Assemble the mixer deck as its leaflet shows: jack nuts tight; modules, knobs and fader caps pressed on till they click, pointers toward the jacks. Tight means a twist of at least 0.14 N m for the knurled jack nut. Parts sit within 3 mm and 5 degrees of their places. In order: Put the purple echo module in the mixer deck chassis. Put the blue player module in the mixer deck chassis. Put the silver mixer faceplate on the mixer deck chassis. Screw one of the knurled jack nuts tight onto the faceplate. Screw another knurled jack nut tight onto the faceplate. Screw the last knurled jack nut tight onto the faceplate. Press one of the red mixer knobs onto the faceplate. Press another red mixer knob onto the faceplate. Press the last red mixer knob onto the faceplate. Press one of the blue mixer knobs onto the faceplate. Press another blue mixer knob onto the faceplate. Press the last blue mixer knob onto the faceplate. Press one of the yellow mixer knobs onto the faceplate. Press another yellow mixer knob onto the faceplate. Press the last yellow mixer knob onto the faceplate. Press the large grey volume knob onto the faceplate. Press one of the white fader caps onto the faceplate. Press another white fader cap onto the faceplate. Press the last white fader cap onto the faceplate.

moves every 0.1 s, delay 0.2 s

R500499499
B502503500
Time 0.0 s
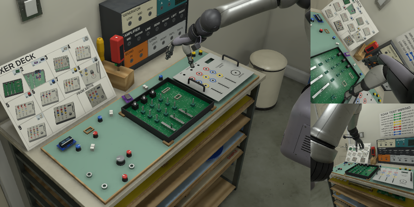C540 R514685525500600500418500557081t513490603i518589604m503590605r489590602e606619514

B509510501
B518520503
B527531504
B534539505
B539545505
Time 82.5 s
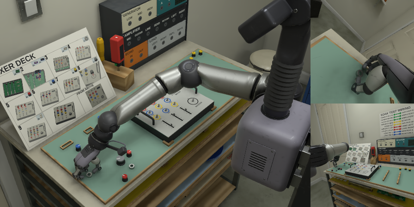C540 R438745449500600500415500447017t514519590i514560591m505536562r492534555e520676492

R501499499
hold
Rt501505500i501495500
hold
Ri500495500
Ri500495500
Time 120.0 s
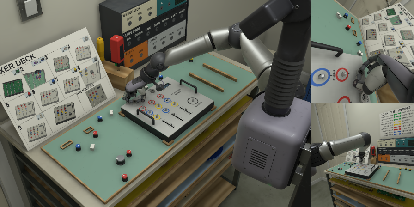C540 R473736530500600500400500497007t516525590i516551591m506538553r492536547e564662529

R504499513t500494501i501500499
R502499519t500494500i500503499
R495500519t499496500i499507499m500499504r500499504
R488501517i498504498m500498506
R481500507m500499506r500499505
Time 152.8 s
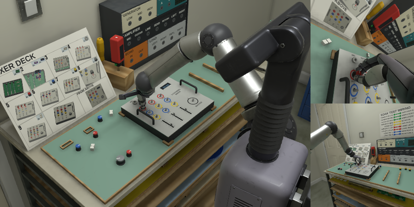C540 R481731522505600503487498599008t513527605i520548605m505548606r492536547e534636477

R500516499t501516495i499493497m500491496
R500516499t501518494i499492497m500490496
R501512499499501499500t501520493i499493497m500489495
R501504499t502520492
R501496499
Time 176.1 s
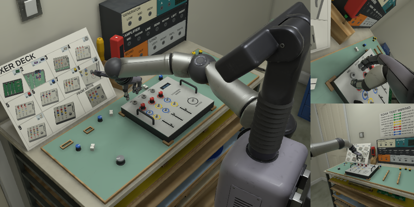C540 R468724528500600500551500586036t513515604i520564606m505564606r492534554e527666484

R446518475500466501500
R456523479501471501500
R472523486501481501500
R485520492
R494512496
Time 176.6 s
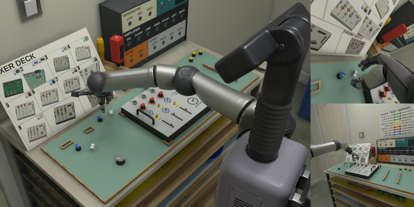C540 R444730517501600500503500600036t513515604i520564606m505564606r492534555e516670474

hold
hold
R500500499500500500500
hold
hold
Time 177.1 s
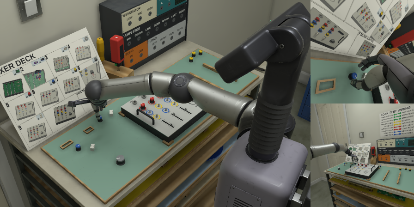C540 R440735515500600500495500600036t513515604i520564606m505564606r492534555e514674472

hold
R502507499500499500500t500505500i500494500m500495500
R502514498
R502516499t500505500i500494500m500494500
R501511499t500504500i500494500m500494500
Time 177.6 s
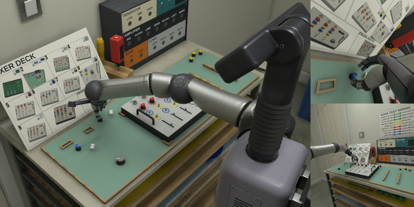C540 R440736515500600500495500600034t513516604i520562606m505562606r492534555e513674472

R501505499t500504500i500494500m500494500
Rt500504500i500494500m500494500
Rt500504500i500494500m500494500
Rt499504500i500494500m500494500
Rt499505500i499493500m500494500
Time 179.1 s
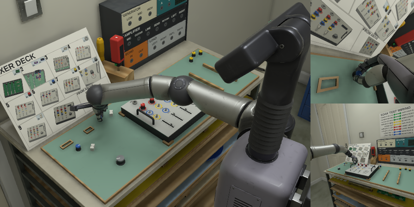C540 R441739515500600500494500600009t513526604i520548605m505548605r492534552e514676472

R532462501500464500500i498492497r500500498
R539471501500456500500t501516494i498490496m500493496r500501498
R542478500499451500500t502517494e578484536
R545485500499449500500m500492497e578495529
R546489500499449500500r499501499e573505522
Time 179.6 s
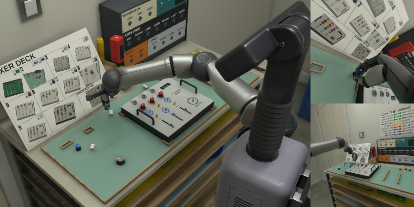C540 R450725516500600501460500592008t513527604i520548606m505548605r492534548e533663487

R546492501500449500500
R547495502500449501500
R547497502500448501500
R547499503499448501500
R546500503499449501500
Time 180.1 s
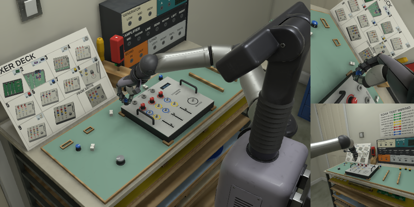C540 R468721517501600500410501544008t513527604i521547606m505547605r491535547e562664496

R546501503499449501500
R546503503500448501500
R546504503500448501500
R543507502499451501500e500510501
R538510501499456500500e494511502
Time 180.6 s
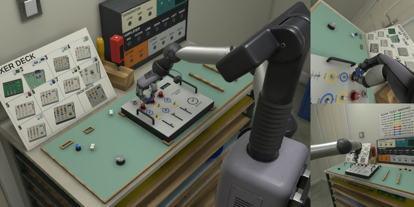C540 R487721518501600500403501474008t513527604i521547606m505547605r491535547e576669496

R529512501499465500500e492509501
R519513500500477500500
R511511500
hold
R502503499500499499500
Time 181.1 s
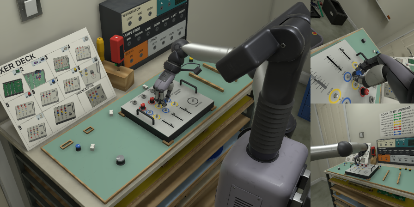C540 R501725519500600500433500426008t513527604i521548606m505547605r491535547e575672496

hold
hold
R500499499
R500499499500499500500
R499501499500496501500
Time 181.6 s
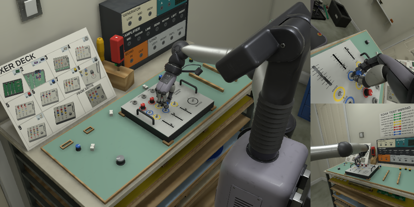C540 R503727519500600500435500424008t513527604i521548606m505547605r491535547e575673496

R499503499499493502500
R499505499499493501500
R499506499
R500506499
R500507499
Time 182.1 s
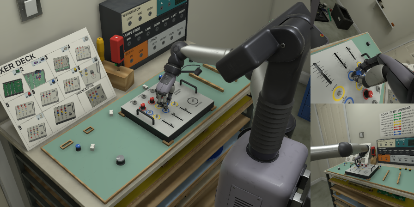C540 R502728519499600499440499420008t513527604i521548606m505547605r491535547e573673497

hold
hold
hold
hold
R500500498
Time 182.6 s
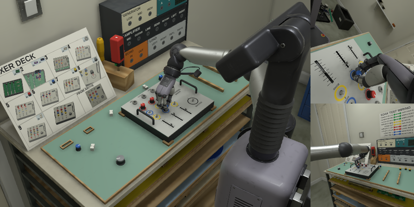C540 R502731519499600499441499419008t513527604i521547606m505547605r491535547e572674497

R500501498500499501500
R500504498
R500508499
R500512499
R500516499
R500516499
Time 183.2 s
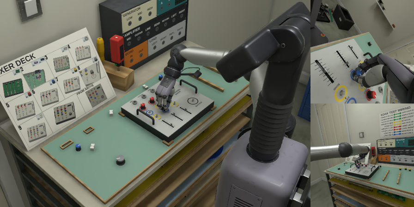C540 R502731519498600499442498419008t513527604i520547605m505547605r491535547e572674497

R500513499
R500503499
R501495500
R501494500
R500495499
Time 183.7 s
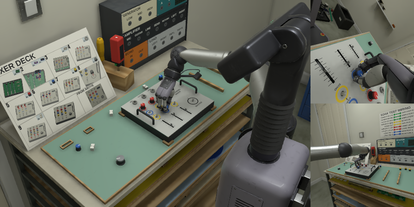C540 R502733519497600499442498419007t511526604i520546605m505545604r491535547e571674497

Rt502517494m500493495r500501500
R500496498501500500500
hold
hold
hold
R500497499t501509497i499495498m500496498
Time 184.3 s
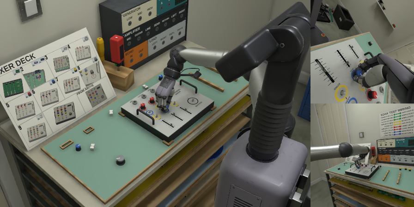C540 R502732519499600499442499419008t512526604i520547605m505546605r491536547e572674497

R500497498t500501500i500499500m500499500
R498488497500500499500t500498500i500501500m500502500
R493478495500503498500t500497500i500503500m500503500
R480472488501514498500t500497499i500504499m500504499
R465473480501527499500t500494500i500510500m500509500r500499502
R452481473501539499500t500491500i499514500m500513500r500499504
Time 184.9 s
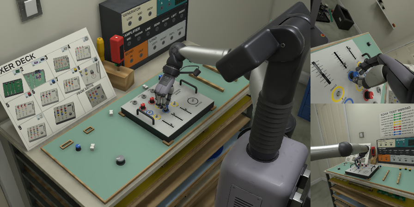C540 R501728518500600499440499420014t512523604i521549605m505549605r491536547e572673497

R444488468500545500500t501494500i499511500r500499504
R439494466500548500500m500507501r500499505e490492500
R438497465500548501500
R445498469500541502500m500501500r501499503
R455499474500534502500r501499502
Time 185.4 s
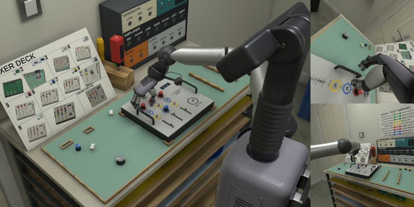C540 R484722509502600500410502457035t513515604i520563605m505562605r491535552e571669497

R463499478500528502500
R466500480500527501500r500500501
R458500476500532501500e456484491
R449501471500540500500e442485485
R440502467501546500500e428488476
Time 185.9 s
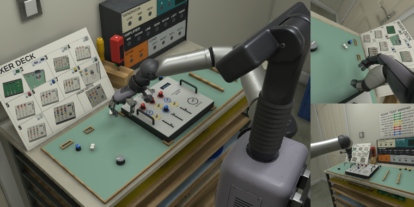C540 R463722498501600500400501509036t513515604i520564605m505563605r492534555e560663496

R437504466501549501500
R436509466501549501500
R439515467501549501500
R448523470501544501500
R459528475501537501500
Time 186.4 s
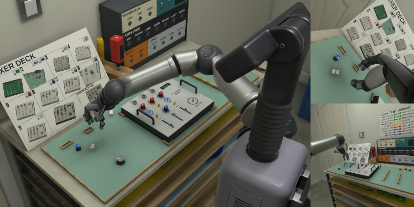C540 R439724486501600499425502566036t513515604i520564605m505563605r492534556e532658486

R474527482501525501500
R487523490
R496515495
hold
hold
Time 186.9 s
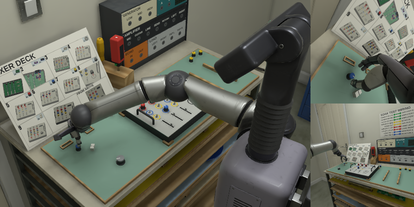C540 R426734478500600500457500590036t513515604i520564605m505563605r492534556e509667466

hold
hold
R501507499500507500500t500504500i500496500m500496500e496511495
R501514499500513500500t500505500m500495500
R501516498500513500500i500496500
R501511499t500504500i500496500m500495500
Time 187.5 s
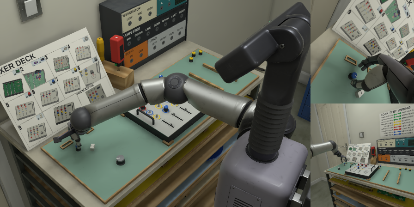C540 R426736478500600500459500591034t513516604i520563605m505562605r492534556e508669464

R501506499i500496500m500495500
Rt500503500i500496500m500495500
Rt500503500i500496500m500495500
Rt500503500i500496500m500495500
Rt500504500i500496500m500495500
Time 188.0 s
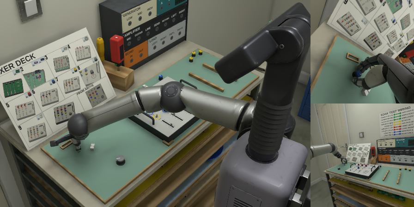C540 R426740478500600500469500595021t513521604i520556605m505554605r492534556e506674461

Ri500495500m500495500
Rt500504500i500495500m500495500
Rt499499500i500495500m500500499
Ri500495500m500501499
Rt500504499i500499499m500497499
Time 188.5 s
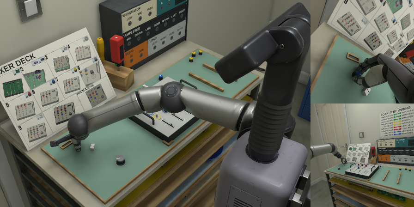C540 R426740478500600500469500595012t513525605i520550605m506548606r492534556e506674461

R501494499t501512497i499498498m499494498r500500498
R502485500t502513496m499493498
R507472505501496500500t502514496i499495498r500500497
R517460512500490500500i499494498m500493497
R530456521500481500500t500512497r500500498
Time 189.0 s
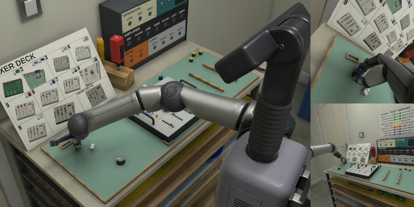C540 R426739478500600500469500595009t513526604i520549605m505548605r492534554e506673461

R542459529500472500500m500492496r500500498e558462558
R550469534500465500500t500514496i498493498r500500498e571473560
R555478537499461500500t500516495i498492498m499491496r500500498e580484556
R558486539499459500500t501518493i498491497m499490495r500500498e582493547
R559491539500459500500r500500498e583502538
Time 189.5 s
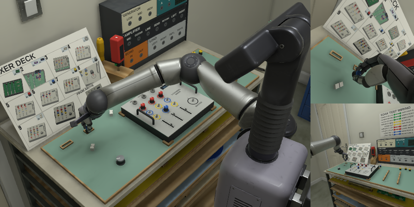C540 R437724487500600500445500583009t514526604i520548605m506547605r492534551e523659479

R559495540500459500500r500501498e581511529
R559497540500459500500t500517494
R558499541500460500500
R558499541500459500500
R558500541500459500500r500501499
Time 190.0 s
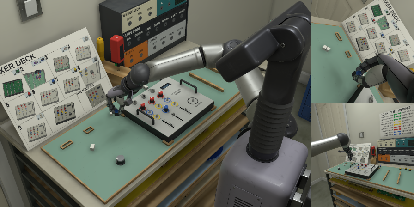C540 R461721503500600500408501540008t514527604i520548605m505547605r492535548e556660495

R558500541500459500500
R557501541500459500500
R557503541500458501500
R554506538500460501500
R548509533500464501500
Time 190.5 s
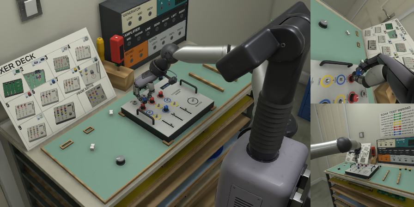C540 R485721520501600500401501485008t513527604i520548605m505547605r492536547e574667496

R537512525500472501500
R524513515500482500500
R513511508
hold
hold
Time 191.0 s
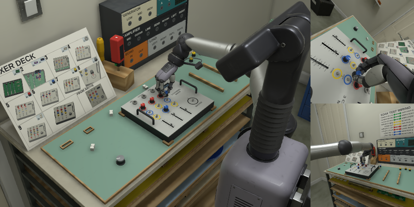C540 R503725533500600500418500443008t513527604i520548605m505547605r492536547e571671497

R500500499
hold
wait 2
R499501499501497503500
R499503498502495506500
R499505499502496506500
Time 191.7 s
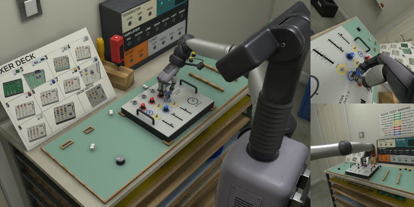C540 R505727534500600500419500441008t513527604i520548605m505547605r492536547e570671497

R500506498
R500507499501499502500
R500507499
hold
hold
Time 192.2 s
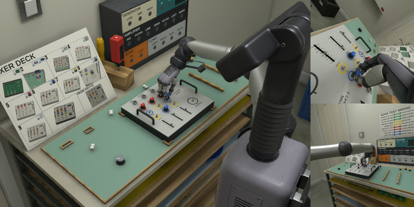C540 R504729534494600502422497438008t513527604i520548605m505547605r492536547e571672497

hold
hold
R499501499500501500500
R500502499500502500500e502504499
R500505499e502506499
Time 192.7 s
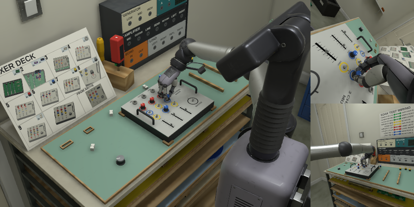C540 R504730534494600502422497437008t513526604i520548605m505547605r492536547e571673497

R500508499t499517494
R499512499500501500500
R499516499
R499516499
R499513500i499495498
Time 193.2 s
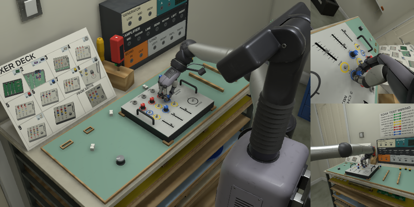C540 R504732534494600502421496439008t513526604i520547605m505546605r492536547e572674497

R499504500t502519494i499494498m500492497
R500496500
R500495500
hold
hold
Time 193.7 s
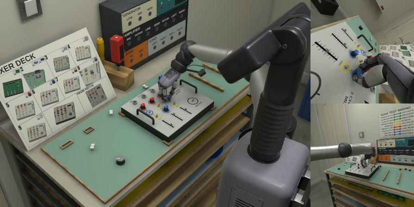C540 R504732534494600502421496439008t514526604i520546605m506546605r492536547e572674497

Rt499512496i499495497m499493496
Rt499513496i498494497m499492496
Rt500515495i498493497
Rt500508498i499496499m499496498
R499498499t500501500i501500500m500500501
R499495499t500499500i501501500m500502500
R499489499t500498500i500503500m501503500
R500479499t500497500i500504500m500504500
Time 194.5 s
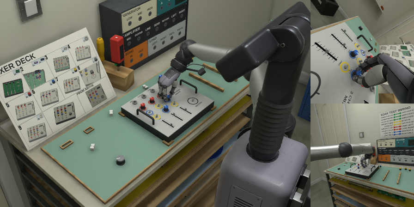C540 R504732534494600502421497439010t514525605i520548605m506547605r492536547e572674497

R500470498t500494499i500509500m500510500r500499502
R501467498t499495499r500499504
R501470499t499499500r500499504
R501478499r500499505
R500487499m499501500r500499505
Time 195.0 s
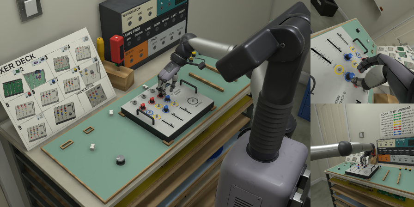C540 R504723534494600502421496439025t514519604i520556605m506556605r492535549e573671497

hold
hold
hold
B500499500
B502493500
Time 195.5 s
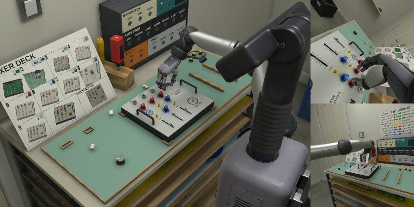C540 R504718534494600502421497439026t513520605i520558605m505559605r492534555e574670496

B505482500
Rt499500500 B509468500
B513456500
B515446499
B517441499
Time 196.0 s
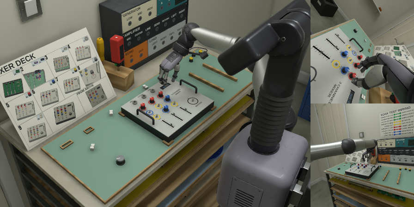C540 R507718543494600502421497439026t513520605i520558605m505559605r492534555e576670503

B518438500
B518439500
B516442500
B514450499
B511459500
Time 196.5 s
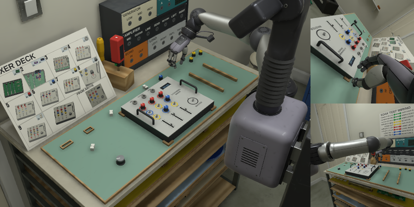C540 R516718574494600502421496439026t512520605i520558605m505559605r492534555e585670533

B508471500
B505485500
hold
hold
hold
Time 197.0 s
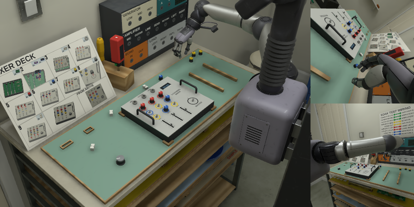C540 R522718591494600502421496439026t512520605i520558605m505559605r492534555e591669552

hold
hold
hold
hold
R497499498499506497500t500496500i499505500m500505500
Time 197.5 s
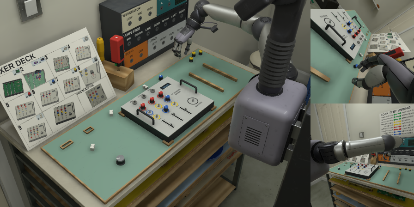C540 R521718590494600502421496439026t512520605i520558605m505559605r492534555e591670552

R493499497498513494500t500495500
R487499495498525494500t500496500
R481499492498536496500i500502500
R478499491499545499500
R475499489500550500500
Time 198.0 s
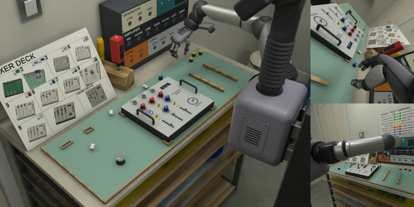C540 R519718589500600501411500453035t512515605i520563605m505563605r492534555e591669552

R474499489500553501500
R473499488501553501500e508495498
R473502489500554502500
R474506489501554502500
R476511491501554501500
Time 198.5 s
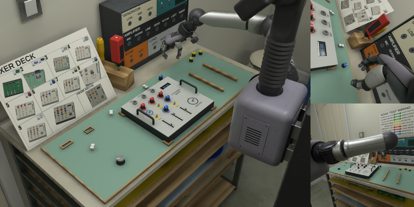C540 R510719586502600500401502515036t512515605i520564605m505564605r492534555e598667551

R479515492501554501500
R483519494501555501500e461494502
R487523496501554501500e456500501
R491525497501547501500
R494526498501537501500
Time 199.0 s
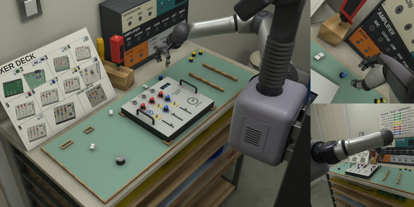C540 R501724582501600499444501583036t512515605i520564605m505564605r492534555e588663551

R496524498501524501500
R498519498
R500512498
hold
hold
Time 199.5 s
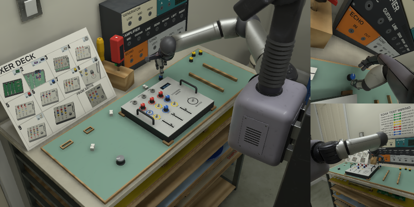C540 R498734582500600500482500598036t512515605i520564605m505564605r492534555e575665551

R500500499
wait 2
R501507498500503500500t500506500i500495500m500495500
R501514497500507500500
R501516497t500506500i500495500m500495500
R501512498t500505500i500495500m500495500
